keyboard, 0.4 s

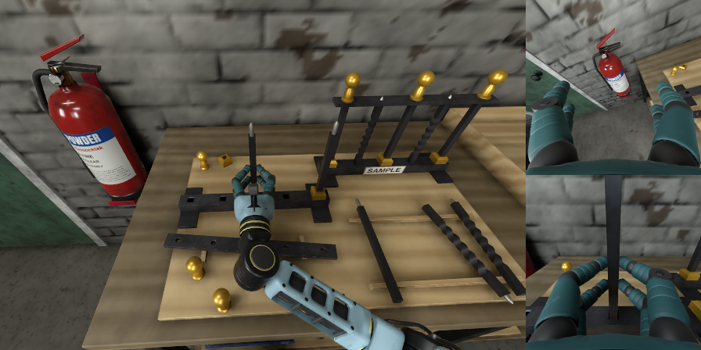R -21 410 391, -5 1 100, 100 -1 5, 9, tips 19 -12 131, 19 12 131, -19 12 131, -19 -13 130. L -471 87 242, -10 51 85, 93 35 -10, 112, tips 19 66 131, 19 -66 131, -19 -66 131, -19 66 131. Base. Head -3 46. Camera 548, 0 72 69, 100 0 0

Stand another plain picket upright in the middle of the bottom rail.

R> f1 w1 thumb 0 -16 5 index 0 27 13 middle 0 26 13 ring 0 -25 13 L> d7 f9 w2 k5 e2 l7 x21 thumb 0 -13 0 index 0 12 0 middle 0 12 0 ring 0 -12 0
